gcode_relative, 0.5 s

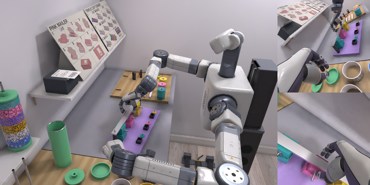R 539 13 112, 3 2 -100, 99 -16 2, 45, tips 15 17 124, 24 77 125, 6 77 125, -10 40 60, -22 40 55. L 490 424 172, 17 -29 -94, -47 81 -34, 5, tips 15 -37 124, 24 -57 125, 6 -56 126, -10 -40 66, -22 -39 60. Base. Camera 290 1060 861, 15 -85 -50, -98 -18 1

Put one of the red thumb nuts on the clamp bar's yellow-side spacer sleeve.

T1 G91 G1 X-0.2 Y-1.0 Z23.6 A0.0 B0.0 C0.0 S41.8
T1 M100 (index) 0.0 -1.2 0.3
T1 M100 (middle) 0.0 -2.8 0.1
T1 M100 (ring) 0.2 -0.3 2.6
T1 M100 (little) 0.3 -2.0 3.7
